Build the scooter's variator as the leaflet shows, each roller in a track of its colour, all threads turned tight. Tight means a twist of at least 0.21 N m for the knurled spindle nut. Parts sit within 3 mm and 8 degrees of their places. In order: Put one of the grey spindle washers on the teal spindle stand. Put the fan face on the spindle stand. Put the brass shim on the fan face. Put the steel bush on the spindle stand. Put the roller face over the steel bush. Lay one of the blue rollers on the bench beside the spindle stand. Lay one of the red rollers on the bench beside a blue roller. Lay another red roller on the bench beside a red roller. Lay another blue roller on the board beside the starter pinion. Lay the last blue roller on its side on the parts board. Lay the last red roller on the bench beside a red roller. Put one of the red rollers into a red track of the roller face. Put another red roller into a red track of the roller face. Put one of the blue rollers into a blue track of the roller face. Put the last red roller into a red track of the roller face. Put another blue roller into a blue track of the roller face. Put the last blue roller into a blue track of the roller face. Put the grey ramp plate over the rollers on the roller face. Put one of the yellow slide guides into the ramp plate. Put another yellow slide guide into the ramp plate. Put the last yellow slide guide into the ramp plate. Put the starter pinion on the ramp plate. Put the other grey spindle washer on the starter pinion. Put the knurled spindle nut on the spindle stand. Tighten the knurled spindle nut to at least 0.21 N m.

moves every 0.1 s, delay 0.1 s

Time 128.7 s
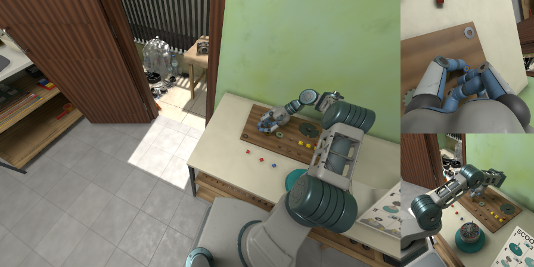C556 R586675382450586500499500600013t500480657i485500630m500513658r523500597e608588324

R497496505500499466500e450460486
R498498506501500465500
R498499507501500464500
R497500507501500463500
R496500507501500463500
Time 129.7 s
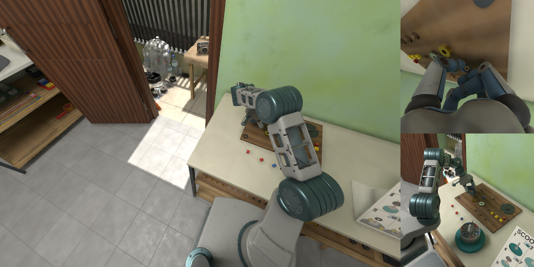C556 R587676388564577501498500600013t500480657i485500630m500513658r523500597e552586333

R499512501500500488500
R500510500
hold
hold
hold
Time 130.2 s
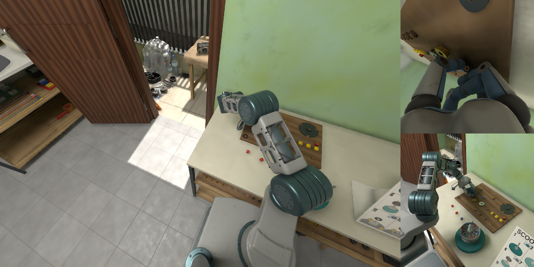C556 R587679388569572501498500600013t500480657i485500630m500513658r523500597e546592337

hold
Rt500493500m500507500
Rt500487500
Rt500488499m500507500
Rt500495500m500507500
Rt500502500m500507499
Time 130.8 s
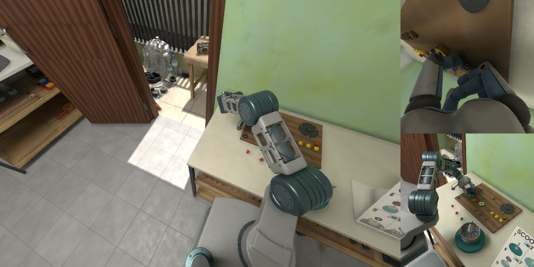C556 R587679388569572501498500600032t500469657i485500630m500519658r523500597e546592337

Rt500505501m500506499
hold
Rm500502500
hold
hold
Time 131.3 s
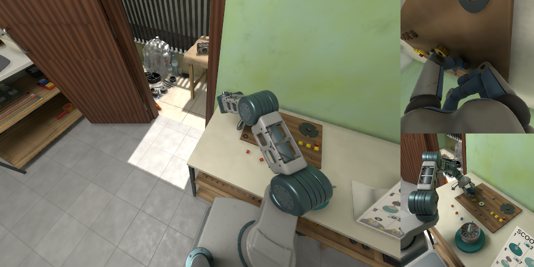C556 R587679388569572501498500600034t500473658i485500630m500526657r523500597e546592337

R500493500
R502484499
R509473495500498502500
R520468490500494504500
R538475482499489508500
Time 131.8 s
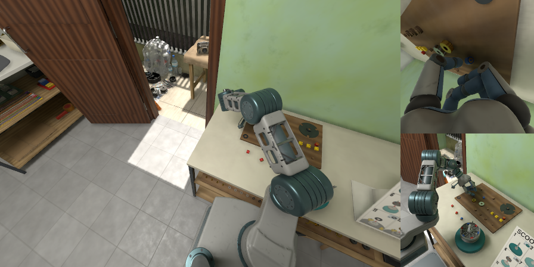C556 R590671387568574503496500600034t500473658i485500630m500526657r523500597e552582331

R553488475498484511500
R561497471498482512500e567466450
R561499470497481513500e566473449
R561500470496481513500
R562500470495480513500
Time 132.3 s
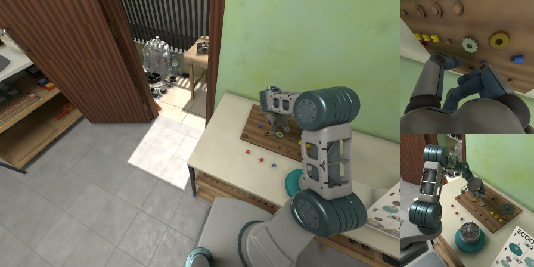C556 R617667374549585517466500594034t500473658i485500630m500526657r523500597e584566307

R563500471494480512500
R562500472494481511500
R557500474494483510500
R551501477494484509500
R540506482495487507500
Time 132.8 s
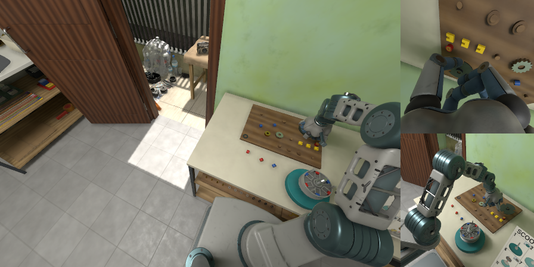C556 R650667359523595520434500575034t500473658i485500630m500526657r523500597e608565293

R529511487496491504500
R515512493498495502500
R504510498
R499507500
hold
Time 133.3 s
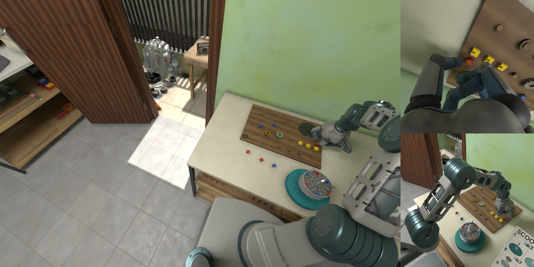C556 R658672355517597518428500569034t500473658i485500630m500526657r523500597e615568293

R500500500
hold
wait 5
R500504500
R500509501
R500513501
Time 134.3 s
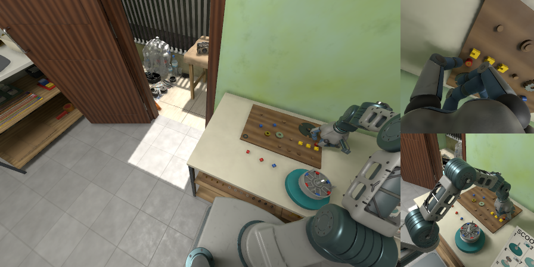C556 R658674355517597518428500569034t500473658i485500630m500526657r523500597e616569294

R500513500
R500510500
R500507500
R500504500
hold
